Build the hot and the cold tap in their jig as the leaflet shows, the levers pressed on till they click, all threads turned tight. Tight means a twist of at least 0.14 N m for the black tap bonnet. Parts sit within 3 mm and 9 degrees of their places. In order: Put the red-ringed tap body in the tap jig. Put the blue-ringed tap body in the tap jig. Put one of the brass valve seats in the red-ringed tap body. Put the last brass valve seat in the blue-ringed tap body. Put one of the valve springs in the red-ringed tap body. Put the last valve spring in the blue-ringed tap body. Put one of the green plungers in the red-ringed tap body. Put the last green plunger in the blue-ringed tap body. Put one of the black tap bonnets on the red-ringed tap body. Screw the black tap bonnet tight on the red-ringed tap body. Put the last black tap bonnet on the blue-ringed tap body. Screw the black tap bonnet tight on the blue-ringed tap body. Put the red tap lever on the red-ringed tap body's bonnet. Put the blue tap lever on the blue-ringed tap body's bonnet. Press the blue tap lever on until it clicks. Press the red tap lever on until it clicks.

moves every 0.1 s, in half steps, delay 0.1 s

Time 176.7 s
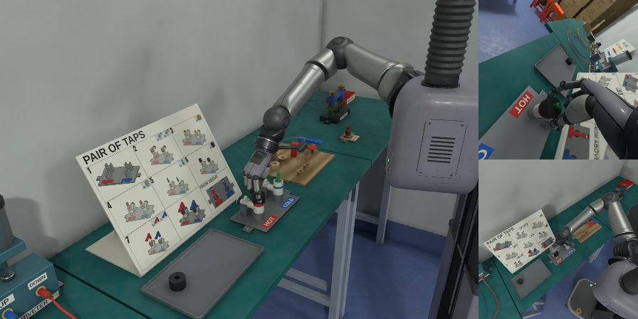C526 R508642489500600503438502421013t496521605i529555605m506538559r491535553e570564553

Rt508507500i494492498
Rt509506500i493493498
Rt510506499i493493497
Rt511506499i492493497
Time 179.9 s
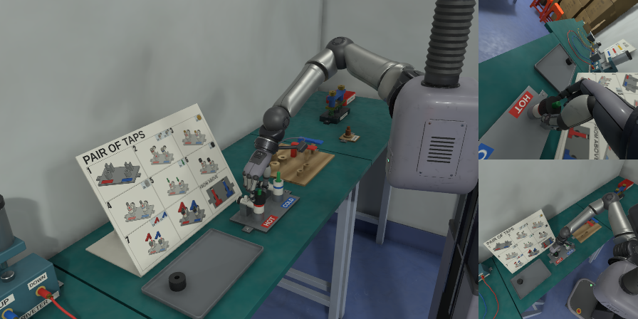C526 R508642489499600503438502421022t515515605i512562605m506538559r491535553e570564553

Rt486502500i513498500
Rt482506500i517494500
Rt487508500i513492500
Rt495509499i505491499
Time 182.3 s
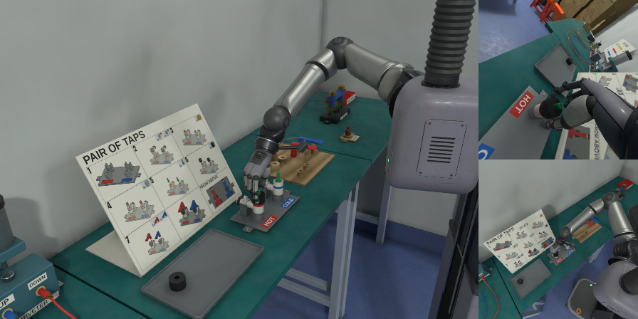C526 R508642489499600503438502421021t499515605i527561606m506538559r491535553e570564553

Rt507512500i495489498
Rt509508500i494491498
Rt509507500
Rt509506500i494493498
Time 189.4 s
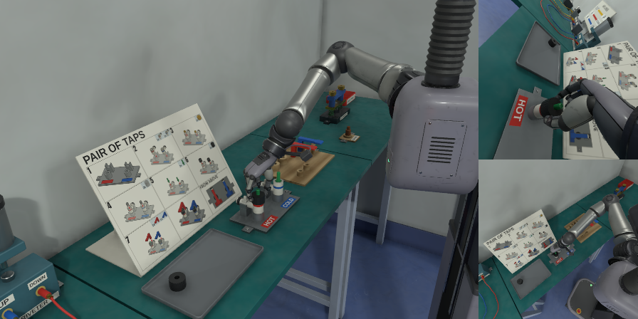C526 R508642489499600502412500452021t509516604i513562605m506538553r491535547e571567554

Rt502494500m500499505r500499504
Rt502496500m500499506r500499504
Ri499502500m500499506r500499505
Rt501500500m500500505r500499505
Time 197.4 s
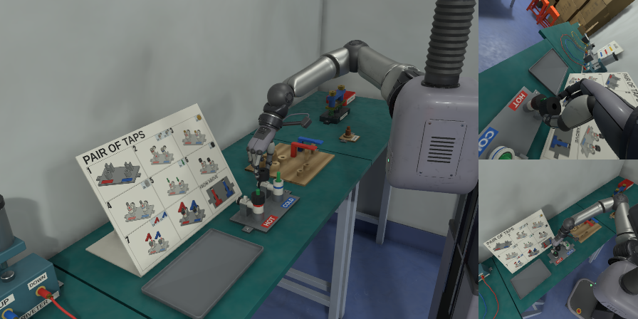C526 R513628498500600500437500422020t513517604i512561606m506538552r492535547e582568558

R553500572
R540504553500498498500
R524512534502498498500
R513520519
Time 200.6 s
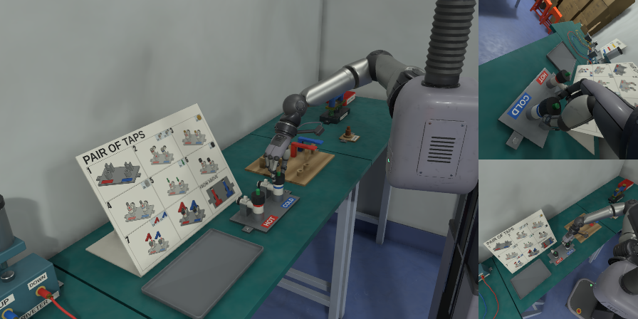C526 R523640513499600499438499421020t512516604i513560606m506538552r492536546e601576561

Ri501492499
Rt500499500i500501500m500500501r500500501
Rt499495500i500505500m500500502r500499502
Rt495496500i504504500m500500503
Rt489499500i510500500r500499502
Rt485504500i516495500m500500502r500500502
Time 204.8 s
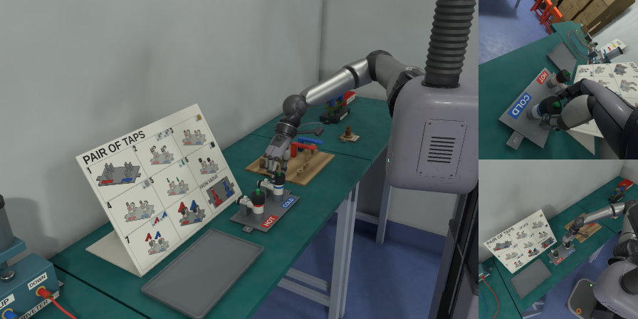C526 R523641513499600499438499421020t514516605i512561606m506537558r492536551e600576561

Rt494497500i505503500
Rt487500500i513499500
Rt482505500i517495500
Rt484508499i514493500
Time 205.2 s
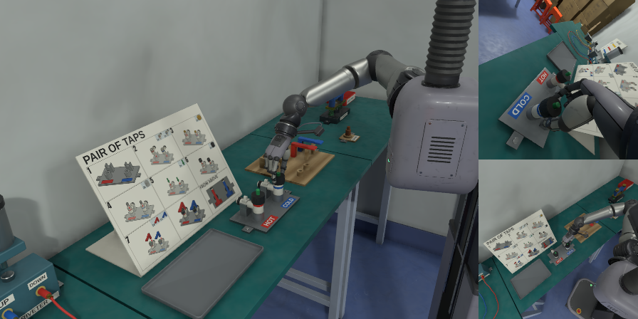C526 R523641513499600499438499421025t506513605i520564606m506537558r492536551e601576561

Rt493509500i506491500
Rt502511500i499490499
Rt508512500i494488498
Rt509508500i494491498
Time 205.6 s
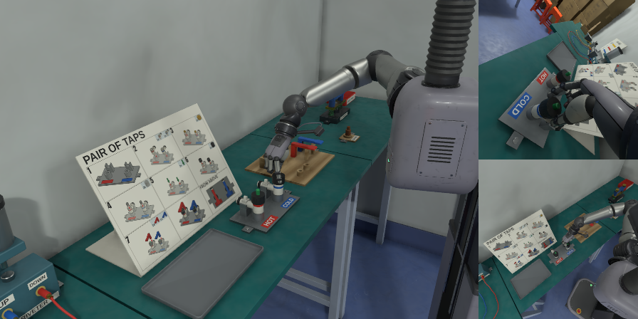C526 R523641513499600499438499421011t496523605i529554606m506537558r492536551e601576561

Rt508506500i494492498
Rt509505500i494493498
Rt510505499i493493497
Rt511505499i491494497
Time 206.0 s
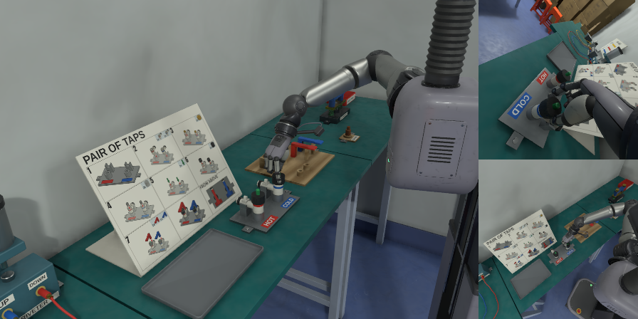C526 R523641513499600499438499421012t499522605i527555606m506537558r492536551e600576561

Rt512506498i491493497
Rt512507498i491493498
Rt511509498i493492498
Rt510510498i495491498
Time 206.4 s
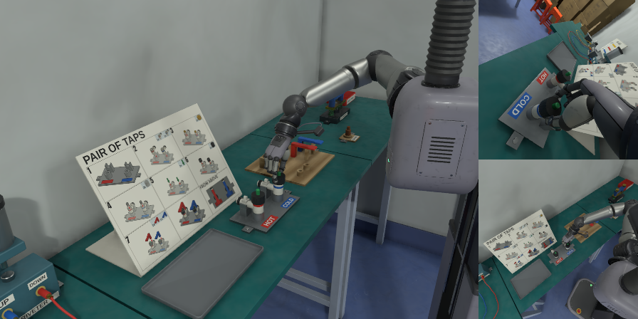C526 R523641513499600499438499421019t508517604i517559606m506537558r492536551e600576561

Rt505499500i496501500
Rt503496500i498503500
Rt501495500i499505500
Rt497496500i503503500
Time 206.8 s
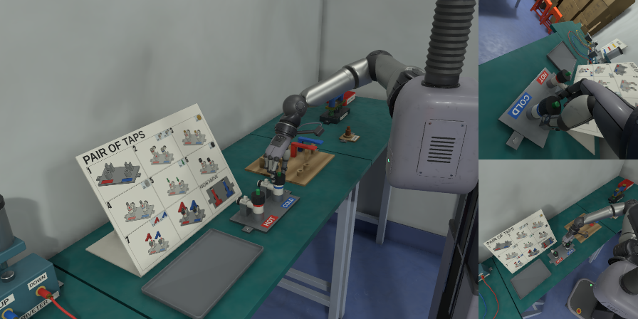C526 R523641513499600499438499421022t514515605i512562606m506537558r492536551e600576561

Rt490499500i510501500
Rt484504500i516496500
Rt483508500i516493500
Rt489509500i509492500
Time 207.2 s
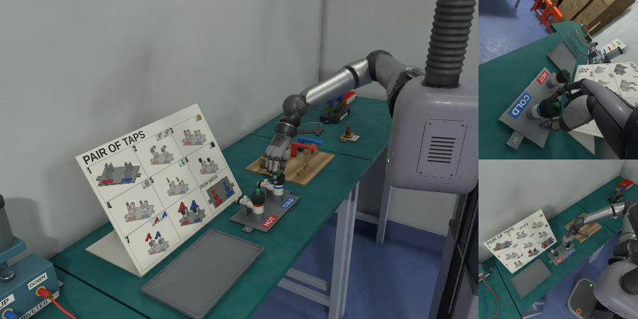C526 R523641513499600499438499421024t502514605i524563606m506537558r492536551e601576561

Rt498510500i501490499
R500500498t506512500i495489498
Rt508511500i494489498
Rt509506500i495492498
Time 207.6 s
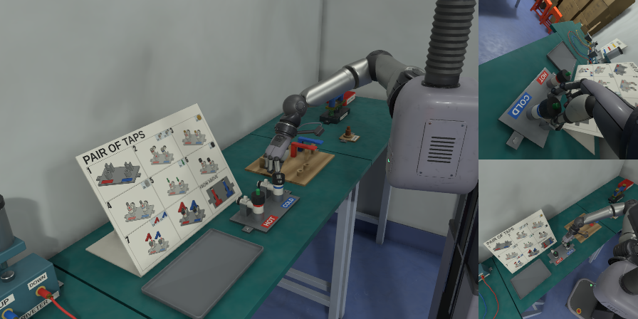C526 R523641513499600499438499421009t497524605i529554606m506537558r492536551e601576561

Ri494493498
Rt510504499i493493497
Rt511504499i492494498
Rt512505498i491494497
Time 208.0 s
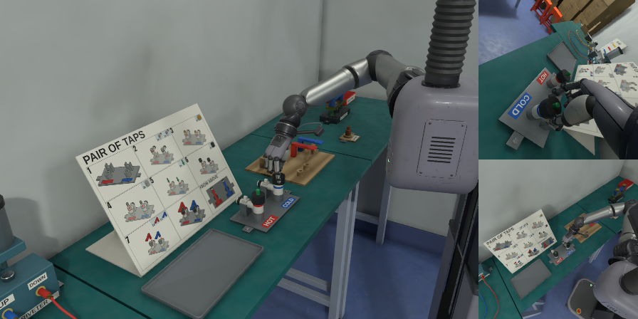C526 R523641513499600499438499421012t500522605i526555606m506537558r492536551e600576561

Rt512506499i491493498
Rt512508498i492492498
Rt510509498i494491498
Rt508510498
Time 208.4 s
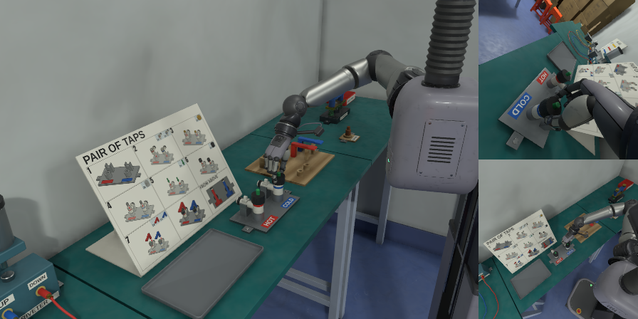C526 R523641513499600499438499421019t510517605i516560606m506537558r492536551e600576561

Rt503498500i497502500
Rt501495500i498505500
Rt499495500i500504500
Rt493497500i506502500
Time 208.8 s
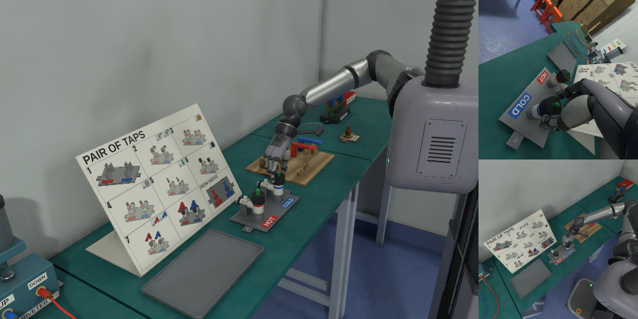C526 R523641513499600499438499421023t514514605i512563606m506537558r492536551e600576561

Rt486501500i514498500
Rt482506500i517494500
Rt487509500i513492500
Rt495510499i505491499
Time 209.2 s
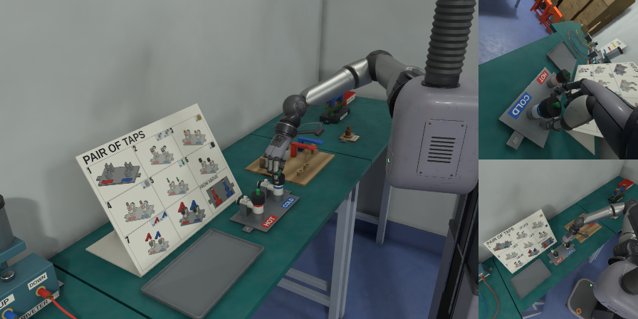C526 R523641513499600499438499421022t498515605i527561606m506537558r492536551e600576561

Rt503512500i497489499
Rt508512500i494489498
Rt509506500i494492498
hold
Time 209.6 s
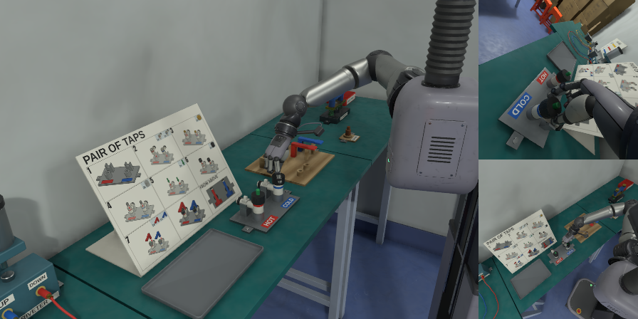C526 R523641513499600499438499421009t497524605i529554606m506537558r492536551e600576561

Rt509504500i493493498
Rt510505499i493494497
Rt511505499i491494498
Rt512506498i491493497
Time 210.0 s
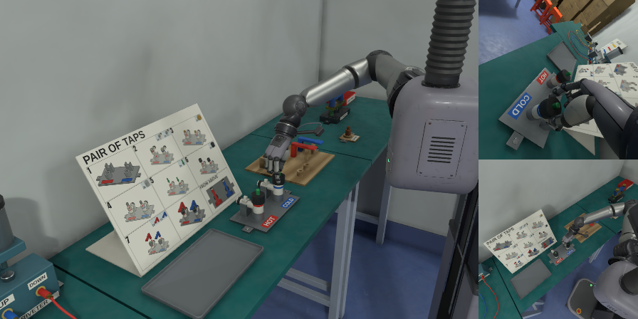C526 R523641512499600499438499421014t501521605i525556606m506537558r492536551e600576561

Rt512507498i492493498
Rt511509498i493491498
hold
Rt504499500i496501500
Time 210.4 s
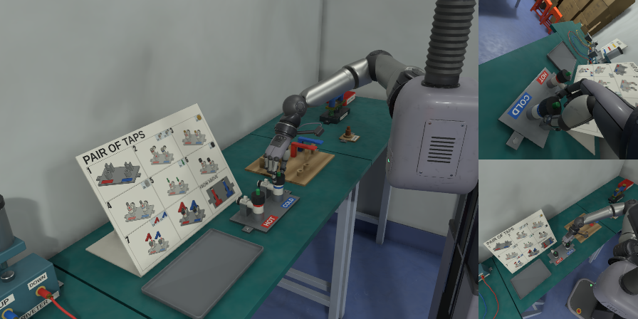C526 R523641513499600499438499421019t512517605i514560606m506537558r492536551e600576561

Rt502496500i498504500
Rt501495500i499505500
Rt496496500i504503500
Rt488499500i511500500
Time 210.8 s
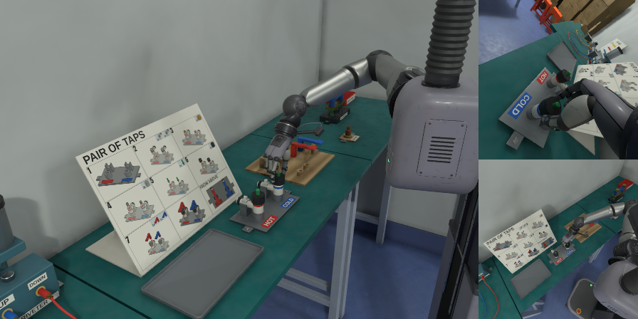C526 R523641513499600499438499421025t514514605i512564606m506537558r492536551e600576561

Rt482504500i516495500
Rt483508499i515493499
Rt491509499i508492499
Rt501511500i501490499
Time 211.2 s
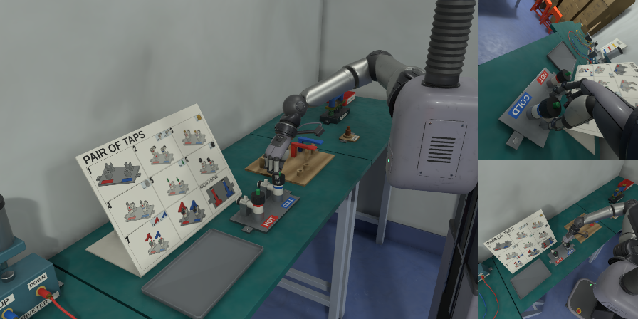C526 R523641513499600499438499421019t496517605i529559606m506537558r492536551e600576561

Rt507512500i495488498
Rt509508501i494491499
Rt509506500i494492498
Rt509505500i494493498
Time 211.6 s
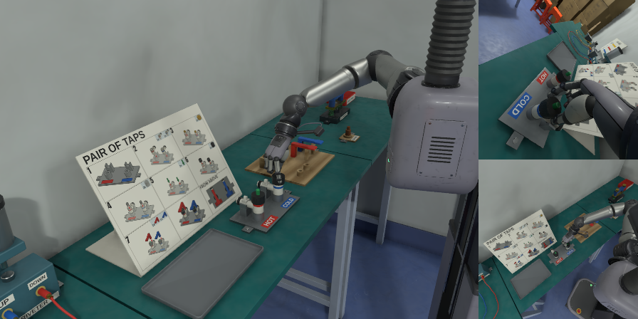C526 R523641513499600499438499421010t498524605i529554606m506537558r492536551e600576561

Rt510505499i493493497
Rt511505499i492493498
Rt512505498i491493497
Rt512507498i491493498
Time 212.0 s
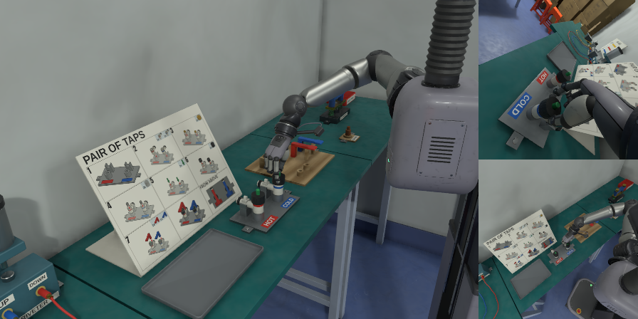C526 R523641513499600499438499421015t503520605i524557606m506537558r492536551e600576561

Rt511508498i492492498
Rt509509498i494491498
Rt504499500i495500500
Rt502497500i497502500
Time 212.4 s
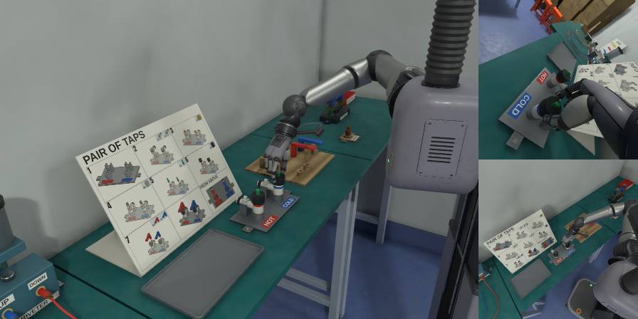C526 R523641513499600499438499421019t513517605i513560606m506537558r492536551e600576561

Rt501495500i498504500
Rt499496500i502504500
R500500498t492498500i509502500
Rt485503500i515497500
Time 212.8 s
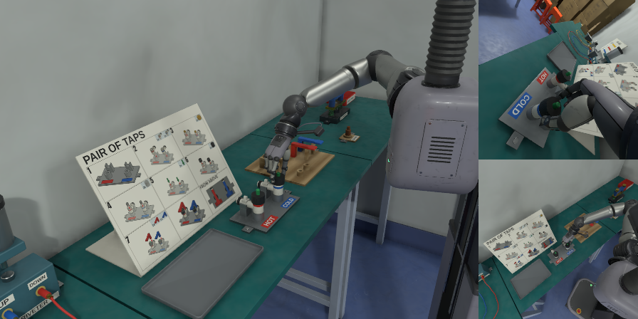C526 R523641513499600499438499421026t513513605i513564606m506537558r492536551e600576561

Rt482507500i517493500
Rt488509500i511492500
Rt497510500i503491499
Rt505511500i496489498
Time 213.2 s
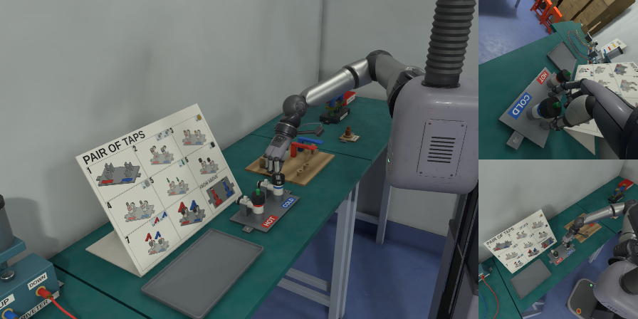C526 R523641513499600499438499421017t495519605i530558606m506537558r492536551e600576561

Rt508511499i494489497
Rt508506500i494492498
Rt509505500i494493498
Rt509505500i493493498
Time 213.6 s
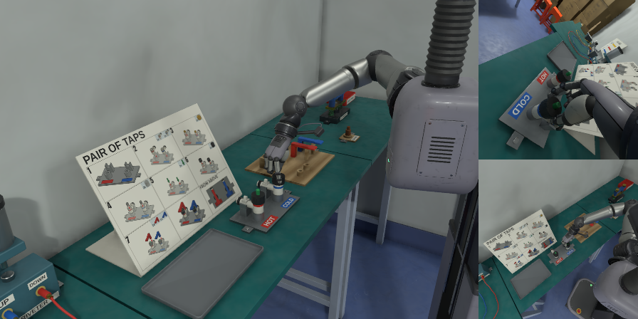C526 R523641513499600499438499421010t498523605i528554605m506537558r492536551e600576561

Rt510505499i492494498
Rt511506499i491494498
Rt512506498i491493497
Rt512508498i492492497
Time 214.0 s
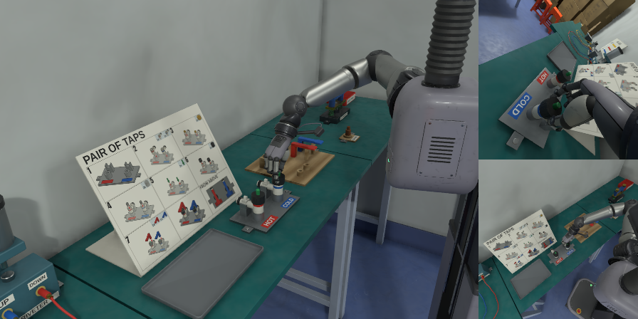C526 R523641512499600499438499421017t503519605i521558606m506537558r492536551e600576561

Rt511509498i494491498
Rt509510498
Rt504499500i497501500
Rt502495500i498504500
